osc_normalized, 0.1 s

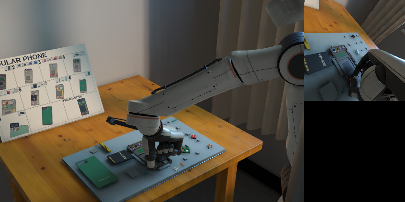R 420 265 767, -3 1 -100, 66 -75 -3, 1, tips 23 50 153, 26 83 156, 9 62 95, -14 59 84, -31 57 76. Camera -494 671 1511, 82 -35 -45, -39 -92 0

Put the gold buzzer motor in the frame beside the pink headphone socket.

[-0.002, 0.002, 0.018, 0.000, 0.000, 0.000, 0.92, 0.000, 0.000, 0.000, 0.000, 0.000, 0.000, 0.000, 0.000, 0.000, 0.000, 0.000, 0.000, 0.000, 0.000, 0.000]
